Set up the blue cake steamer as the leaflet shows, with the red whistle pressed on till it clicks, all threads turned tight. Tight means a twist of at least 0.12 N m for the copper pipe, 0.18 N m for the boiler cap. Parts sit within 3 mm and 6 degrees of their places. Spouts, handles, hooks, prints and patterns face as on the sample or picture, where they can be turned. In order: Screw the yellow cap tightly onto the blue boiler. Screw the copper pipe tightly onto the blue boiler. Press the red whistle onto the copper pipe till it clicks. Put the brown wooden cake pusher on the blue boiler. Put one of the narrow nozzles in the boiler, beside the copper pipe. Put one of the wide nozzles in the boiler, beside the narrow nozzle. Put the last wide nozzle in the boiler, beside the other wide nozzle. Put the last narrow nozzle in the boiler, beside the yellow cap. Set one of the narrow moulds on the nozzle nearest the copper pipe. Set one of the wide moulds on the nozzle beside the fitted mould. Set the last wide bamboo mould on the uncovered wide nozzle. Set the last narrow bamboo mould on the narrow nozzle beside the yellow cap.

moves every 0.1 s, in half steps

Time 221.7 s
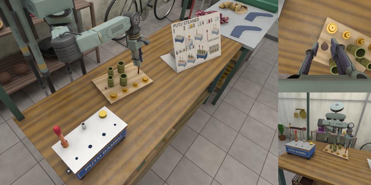C548 R512666458523596487452500412038e436609401

R500510500
R500506500
hold
R500502500
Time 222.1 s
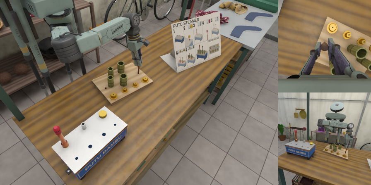C548 R512667458523596487452500412020e436609401

hold
R500502500500500500494
R500500500
R500490500
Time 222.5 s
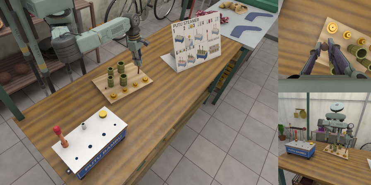C548 R512667458523596487452500412020e436609401

R500478500
R500470500
R500464497
R497452494500502500500
